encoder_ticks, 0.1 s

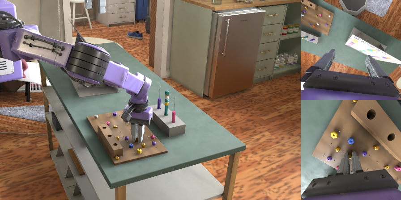R joints 95 76 55 105 -79 -69 15, 457 -398 24, 0 0 -100, -58 82 0, 12. L joints 148 -1 36 72 9 -95 63, 562 43 402, 0 0 -100, 0 100 0, 94. Torso joints 801. Base. Camera -214 -1242 721, 58 68 -45, 77 -64 4
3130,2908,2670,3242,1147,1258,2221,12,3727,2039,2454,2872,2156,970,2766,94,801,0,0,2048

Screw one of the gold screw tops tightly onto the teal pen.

3131,2905,2670,3241,1150,1254,2223,8,3727,2039,2454,2872,2156,969,2766,94,801,0,0,2048
